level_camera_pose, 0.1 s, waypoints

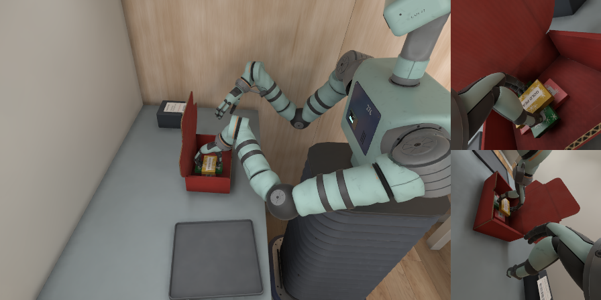R 12 595 906, -34 94 3, -63 -21 -75, 65, tips 13 0 104, 18 78 105, 3 78 105. L -46 677 700, 0 100 0, 100 0 -7, 51, tips 13 -7 104, 17 -71 105, 3 -70 105. Base. Camera 720, 1 66 75, 100 -2 0
R503649476466594503437479425065t500500500i500500500m500500500 L489669425500600500600500493051t500500500i500500500m500500500 B500500500

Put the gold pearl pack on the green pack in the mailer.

R503649476465594503438479425065t500501500 L489670425500600500600500495070t500507499i501490500m501489500
